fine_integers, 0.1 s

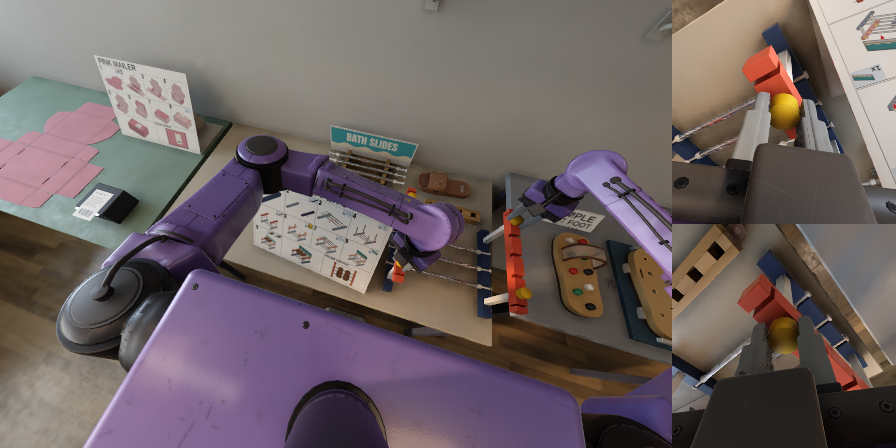R 551 -390 188, 0 0 -100, -50 -87 0, 26. L 331 -96 188, 0 0 -100, 61 79 0, 26. Base. Head 17 63. Camera 111 18 750, 43 13 -89, 30 -96 0
55085,-38956,18813,30338,-8048,-17,2598,33126,-9571,18795,10165,29709,47,2578,0,0,0,2995,11004

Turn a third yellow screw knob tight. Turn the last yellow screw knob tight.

55070,-38979,18802,26557,-16825,81,1685,33119,-9491,18809,18666,25329,-41,1702,-10,0,-3,2974,10990
